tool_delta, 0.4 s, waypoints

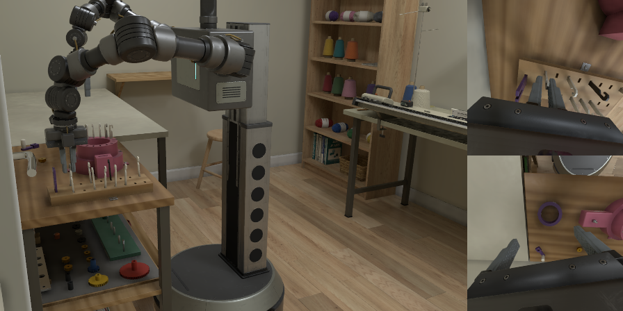R -605 311 1896, 0 100 0, 66 0 -75, 110. L -480 448 1340, 0 100 0, 90 0 44, 13. Base. Camera 531, 0 29 96, 100 -2 0

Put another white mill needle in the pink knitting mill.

R500500500 L500500495500500500487 B500500500
